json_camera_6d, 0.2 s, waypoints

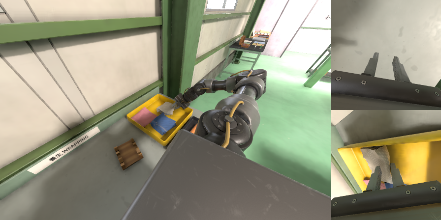R 76 -27 875, -49 38 79, 64 77 2, 24. L -559 531 132, 0 75 67, 74 45 -50, 35. Base. Head -58 42. Camera 625, 0 -74 -67
{"right": {"position": [0.076, -0.027, 0.875], "rotation": [0.597, -0.514, 0.616, 0.639, 0.769, 0.023], "gripper": 0.024}, "left": {"position": [-0.559, 0.531, 0.132], "rotation": [0.676, -0.490, 0.550, 0.737, 0.450, -0.504], "gripper": 0.035}, "base": [0.000, 0.000, 0.000], "head": [-1.011, 0.734]}

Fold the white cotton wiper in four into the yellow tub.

{"right": {"position": [0.082, -0.035, 0.861], "rotation": [0.596, -0.514, 0.616, 0.647, 0.763, 0.011], "gripper": 0.024}, "left": {"position": [-0.559, 0.531, 0.132], "rotation": [0.676, -0.490, 0.550, 0.737, 0.451, -0.504], "gripper": 0.035}, "base": [0.000, 0.000, 0.000], "head": [-1.010, 0.734]}
